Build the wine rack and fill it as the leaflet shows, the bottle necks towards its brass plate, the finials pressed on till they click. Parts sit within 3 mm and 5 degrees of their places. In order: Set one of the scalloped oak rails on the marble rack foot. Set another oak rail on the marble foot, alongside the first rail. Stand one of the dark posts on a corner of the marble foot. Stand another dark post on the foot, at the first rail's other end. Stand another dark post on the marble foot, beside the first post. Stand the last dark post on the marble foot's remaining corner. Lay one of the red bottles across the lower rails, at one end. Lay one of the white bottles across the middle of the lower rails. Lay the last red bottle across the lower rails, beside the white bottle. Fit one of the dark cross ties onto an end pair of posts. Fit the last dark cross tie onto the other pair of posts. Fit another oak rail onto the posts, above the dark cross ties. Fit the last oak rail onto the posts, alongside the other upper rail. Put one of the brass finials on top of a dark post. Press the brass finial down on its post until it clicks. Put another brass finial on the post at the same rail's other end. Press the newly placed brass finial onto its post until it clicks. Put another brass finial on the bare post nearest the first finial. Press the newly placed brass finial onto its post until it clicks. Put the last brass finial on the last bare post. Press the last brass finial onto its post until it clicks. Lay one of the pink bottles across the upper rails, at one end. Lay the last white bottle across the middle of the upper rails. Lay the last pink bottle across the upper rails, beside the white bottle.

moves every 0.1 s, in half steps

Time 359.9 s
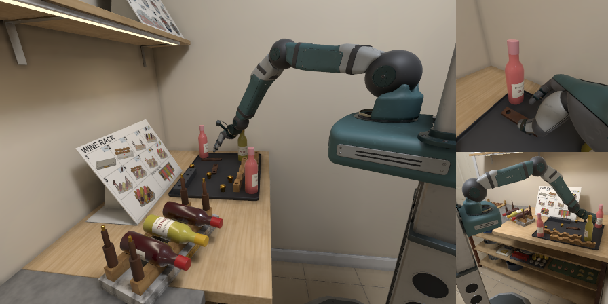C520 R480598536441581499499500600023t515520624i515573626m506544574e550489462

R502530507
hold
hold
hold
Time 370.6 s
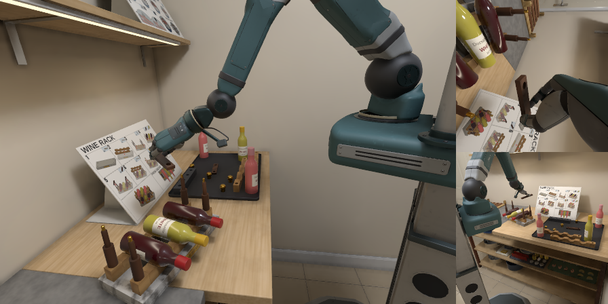C520 R448555400443563553432500427009t516530624i515564626m506545563e544445397

R479496387500480500500t501510497i502489497
R479496387498480500500t501509497i502490497
R479496387498480500500t501510497i502489497
R479496387498480500500t501512496i502488496
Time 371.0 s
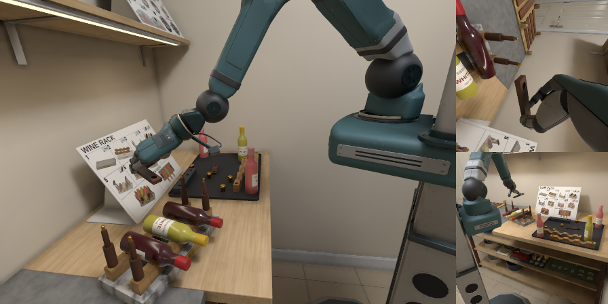C520 R443554377436563545443500418010t516529624i516563626m506545563e542446388

R479496387498482500500
R479498387498482500500t501512497
R481500388500482500500
R485520399500484500500
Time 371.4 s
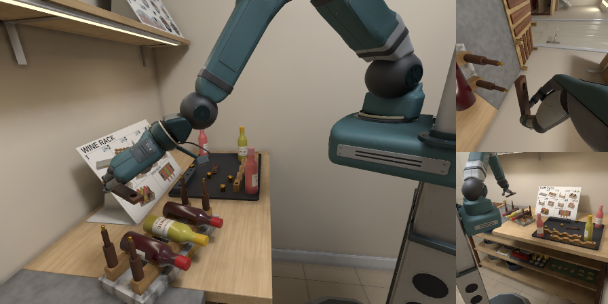C520 R438554354432563536454501411010t516529624i516563625m506545563e540450380

R487540416498488500500
R493554449
R497552479
R501532494500498500500
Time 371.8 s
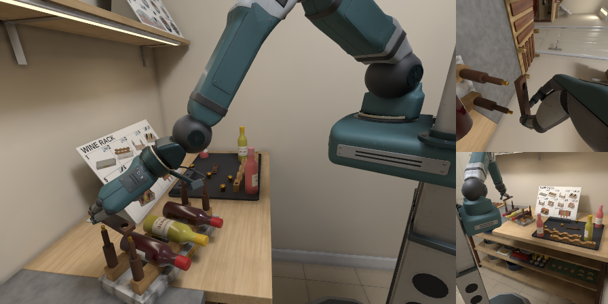C520 R436565346431564533457500410010t516529624i516563625m506545563e535459374

Rt501509498i500493498
Rt501505499i500496499
Rm500500501
R502502500m500500502
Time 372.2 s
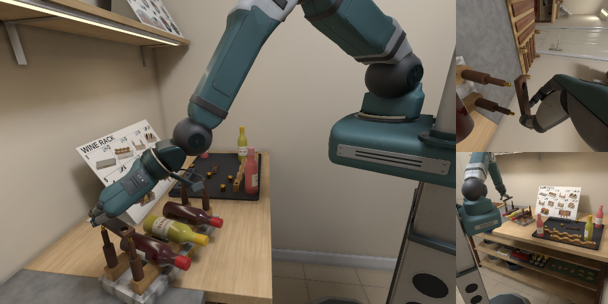C520 R436565345430564533458500409010t516529624i516564625m506545563e535460374

R505508503500498506500
R509514506503496511500
R507516506
R503516503501498504500
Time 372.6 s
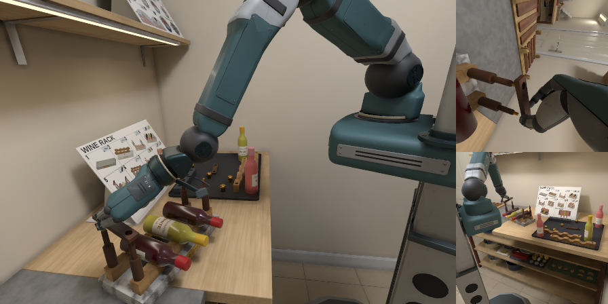C520 R438568346427560533459500409010t516529624i516564625m506545564e534461373

R500516500500500502500
R498514500
R496508499496504493500
R496508501491508485500
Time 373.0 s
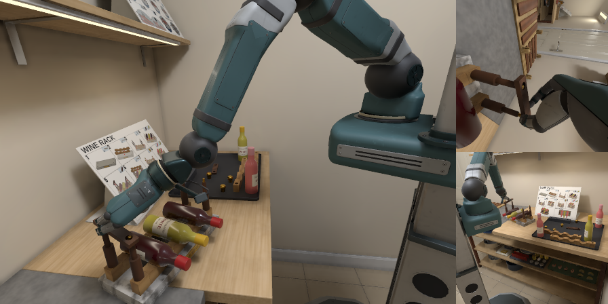C520 R437571346429562533457499409010t516529624i516564625m506545564e533463373

R496508501488512481500
R496508501487512478500
R498508500491510485500
R502510500496506493500
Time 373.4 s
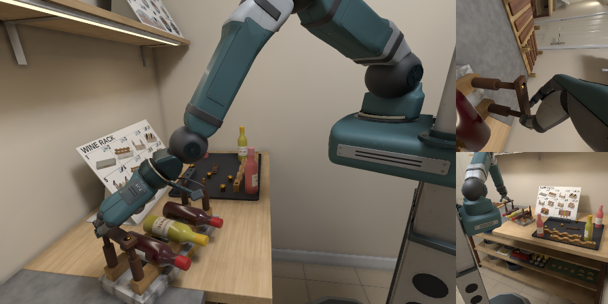C520 R437573346440573532451498413010t516529624i516564625m506545564e532463373

R501514502
R501520502499502498500
R501526502t501507498i500494498
R502528500500500500500t501508498i501492498
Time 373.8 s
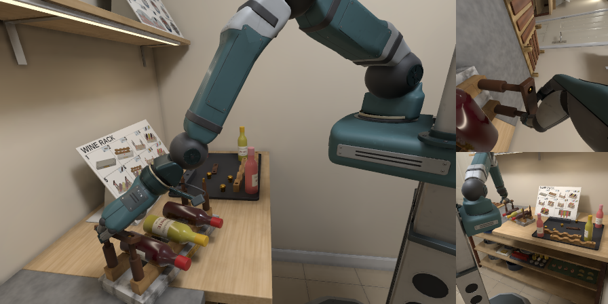C520 R437577347441574532450498414004t516533623i516560624m507545564e531466373

R500526500t500503499m500500499
R500524500t499499501i500499500
R500522500t499495502i499505502m500499510
R500520500t500500501i500501501m500499509
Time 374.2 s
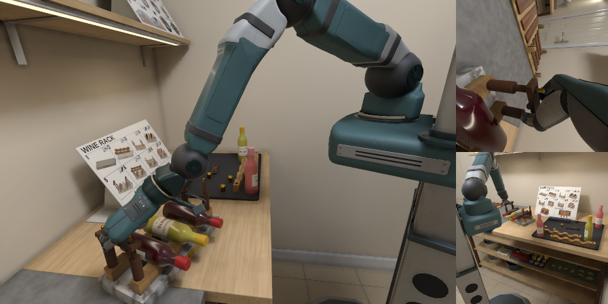C520 R437583347441574533450498414004t516532624i516560625m507543569e529470372

R500512500t500499501i500502501m500500509
Rt500505499i500495499m500500501
Rt500501500i500499500m500500501
Rt500504499i500496499m500500498
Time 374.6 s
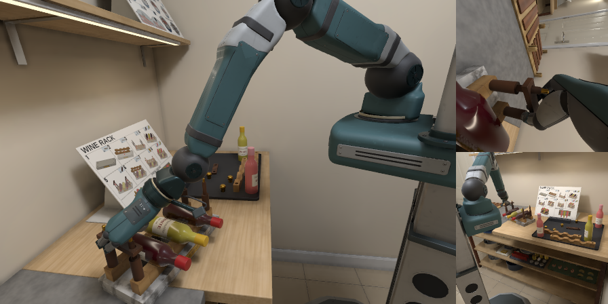C520 R437584347441574532450498414001t516534624i516558625m507543573e528471372

Ri500498499m500500497
Rt500501500i500499500m500500498
Rt500499500i500501500m500500501
Rt500497500i500503500
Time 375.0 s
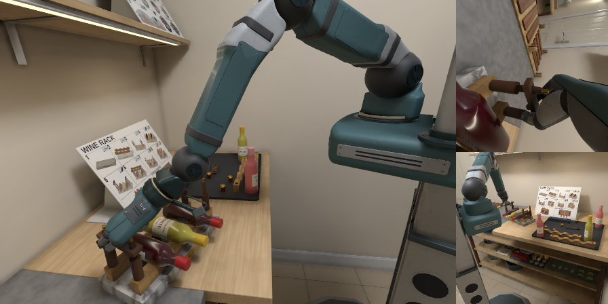C520 R437584347441574532450498414000t516535623i516558624m507543572e528471372

Rt500495500i500505500m500500502
Rt500491501i499510501
Rt500490501i499511501m500500501
Rt499492501i499509501
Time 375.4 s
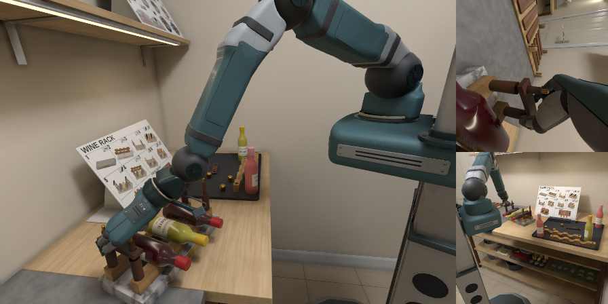C520 R437584347441574532450498414015t516526624i515568625m507543573e528471372

Rt500495500
Rt500497500
Rm499500501
hold
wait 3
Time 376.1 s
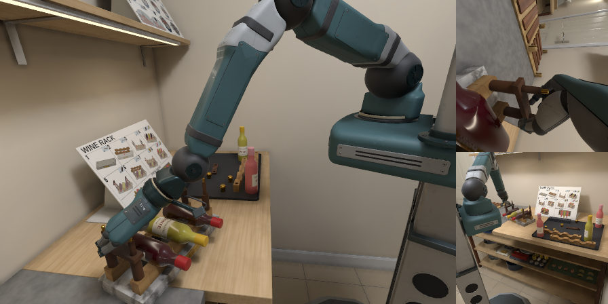C520 R437584347441574532450498414020t515522624i515571626m506543574e528471372

R502470500
R503440505
R514426526499506498500
R527430555496512493500
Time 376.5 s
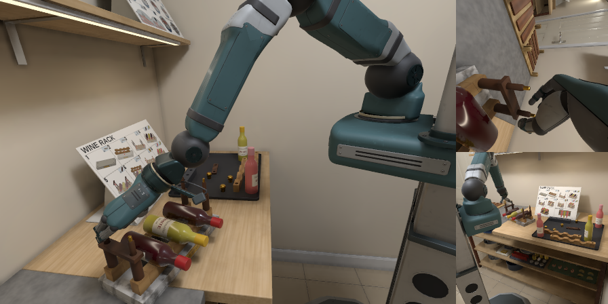C520 R438574349441574533449497414020t515522624i515571626m506543574e532463374

R538448578492518490500
R543468592493522488500
R545478598491524487500
R547480599491526487500
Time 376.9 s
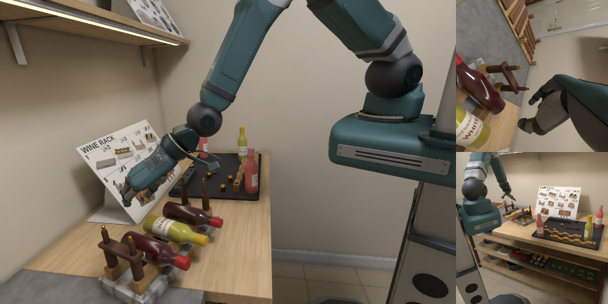C520 R448566366452580536436497423020t515522624i515571626m506543574e539451383

R548480601491526487500
R546480601492526490500
R546480601490528489500
R546480603490530489500
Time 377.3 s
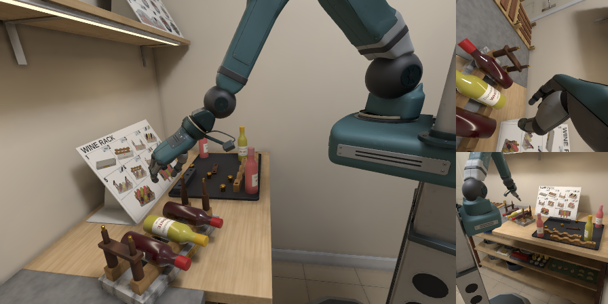C520 R458562385466586538423498437020t515522624i515571626m506543574e546443391

R546480601490530489500
R543482596492528490500
R535486579494524492500
R526490560495518495500
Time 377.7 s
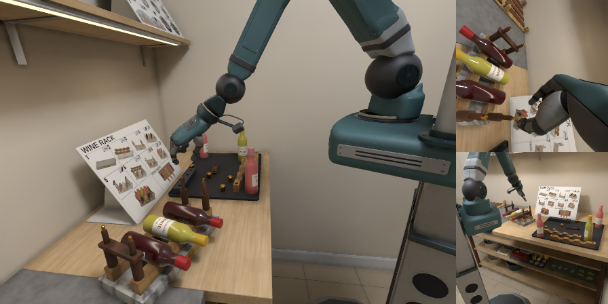C520 R468558403479590538412499453021t515522624i515571626m506543574e553437398

R514494535497510497500
R504498516
hold
hold
